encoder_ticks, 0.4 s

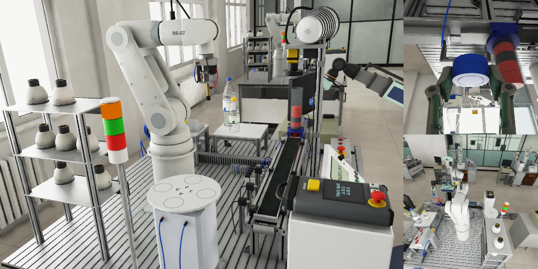R joints 3 117 57 56 4 -87 -7, 673 -17 374, 50 4 -87, -8 100 0, 50. Torso joints 673. Base. Camera 598 1903 839, 35 -88 -33, -93 -35 -6
2081,3377,57,56,2088,1056,1973,50,673,0,0,2048

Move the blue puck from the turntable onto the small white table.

2105,3300,97,96,2086,1136,1972,40,673,0,0,2048
